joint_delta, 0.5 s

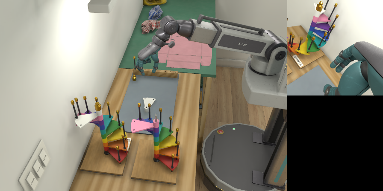R joints -29 111 95 6 -74 4, 595 354 1155, -7 12 -99, 88 48 -1, 36, tips 15 22 122, 24 73 123, 7 73 123, -8 31 78, -18 32 70. Torso joints 648. Base. Camera 290 1380 1966, 23 -71 -67, -96 -27 -4

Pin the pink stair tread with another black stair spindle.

R575468483401531634500t500500500i500500500m500500500r500500499l500500500 B500500500
